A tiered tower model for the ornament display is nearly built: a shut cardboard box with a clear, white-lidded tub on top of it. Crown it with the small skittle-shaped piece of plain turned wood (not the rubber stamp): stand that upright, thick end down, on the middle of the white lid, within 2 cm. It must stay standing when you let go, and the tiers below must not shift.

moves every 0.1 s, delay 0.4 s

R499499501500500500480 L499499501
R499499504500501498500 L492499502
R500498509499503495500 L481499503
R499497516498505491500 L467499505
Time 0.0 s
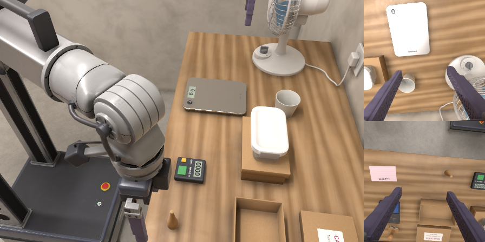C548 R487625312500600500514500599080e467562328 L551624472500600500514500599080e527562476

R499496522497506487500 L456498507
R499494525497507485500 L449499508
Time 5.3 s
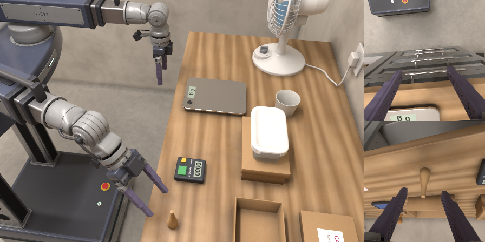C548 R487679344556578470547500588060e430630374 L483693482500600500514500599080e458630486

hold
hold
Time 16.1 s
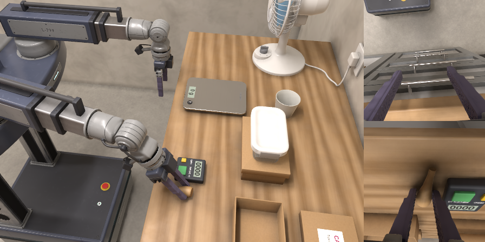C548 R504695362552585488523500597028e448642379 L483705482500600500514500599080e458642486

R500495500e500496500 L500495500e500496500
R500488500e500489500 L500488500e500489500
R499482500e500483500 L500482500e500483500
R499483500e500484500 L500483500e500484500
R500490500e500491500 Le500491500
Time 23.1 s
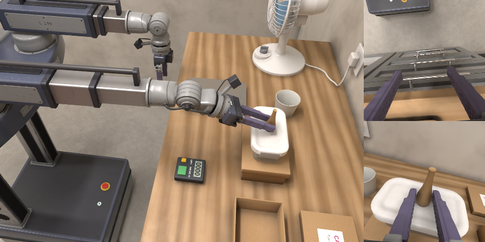C548 R563661395592540496500491400028e481636400 L483699482500600500514500599080e458636486

hold
hold
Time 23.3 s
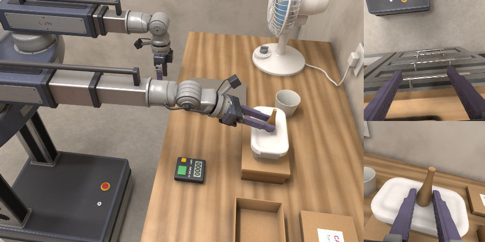C548 R563661395592540496500491400028e481636400 L483699482500600500514500599080e458636486

hold
hold
R500499500500500500500
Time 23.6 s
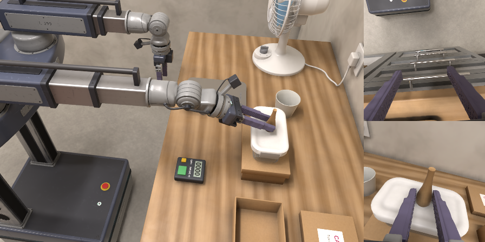C548 R563661395592540496500491400028e481636400 L483699482500600500514500599080e458636486

R499499500500500500507
R492497500500500499500
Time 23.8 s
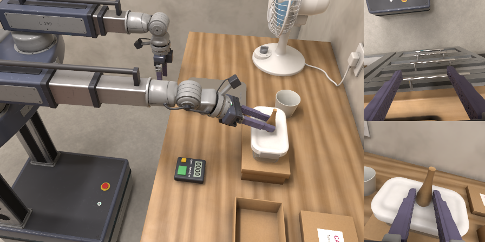C548 R563662395591540496500491400034e481636400 L483699482500600500514500599080e458636486

R482494501500500497510
R469490501500500495500
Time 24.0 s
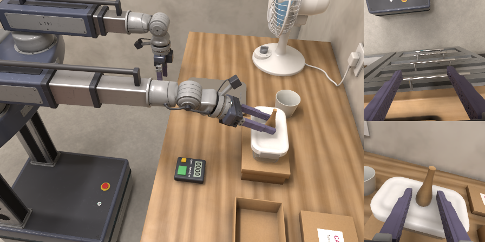C548 R563662395591541496500491400043e481636400 L483699482500600500514500599080e458636486

R461488501500500494500
R457487501500500494500
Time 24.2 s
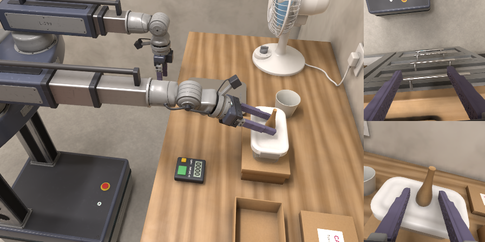C548 R563662395591541496500491400050e481636400 L483699482500600500514500599080e458636486

R457486502500500494500
R461487502500500494500
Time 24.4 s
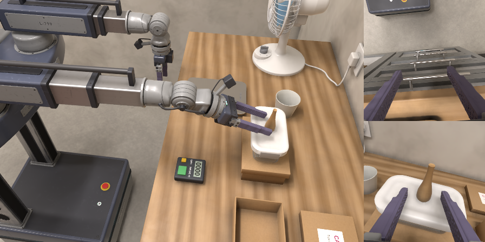C548 R559660395592538496500491400060e477636400 L483699482500600500514500599080e458636486

R468489501500500495500
R480493500
